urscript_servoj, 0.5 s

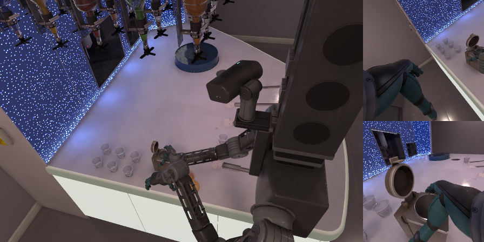R joints 22 11 -25 56 -38 -59 141, 651 -324 121, 64 0 -76, 4 -100 3, 96, tips 16 -25 115, 21 114 119, 4 115 121, -12 113 118. L joints 23 2 -39 111 -8 -99 37, 503 8 371, 0 0 -100, -100 0 0, 96, tips 15 12 123, 21 -106 124, 4 -106 125, -13 -107 122. Torso joints 695. Base. Camera 150 554 1453, 25 -65 -72, -96 -28 -8
servoj([0.3907, 0.1851, -0.4400, 0.9831, -0.6619, -1.0272, 2.4528]) # right
rq_move(0) # right
set_thumb([0.016, -0.025, 0.115]) # right
set_index([0.021, 0.114, 0.119]) # right
set_middle([0.004, 0.115, 0.121]) # right
set_ring([-0.012, 0.113, 0.118]) # right
servoj([0.4044, 0.0272, -0.6774, 1.9305, -0.1315, -1.7237, 0.6464]) # left
rq_move(0) # left
set_thumb([0.015, 0.012, 0.123]) # left
set_index([0.021, -0.106, 0.124]) # left
set_middle([0.004, -0.106, 0.125]) # left
set_ring([-0.013, -0.107, 0.122]) # left
set_torso([0.695])
set_base([0.000, 0.000, 0.0000])

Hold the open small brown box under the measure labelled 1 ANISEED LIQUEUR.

servoj([0.3978, 0.1813, -0.4400, 0.9692, -0.6625, -1.0221, 2.4537]) # right
set_thumb([0.015, -0.017, 0.120]) # right
set_index([0.021, 0.105, 0.125]) # right
set_middle([0.004, 0.105, 0.126]) # right
set_ring([-0.012, 0.113, 0.119]) # right
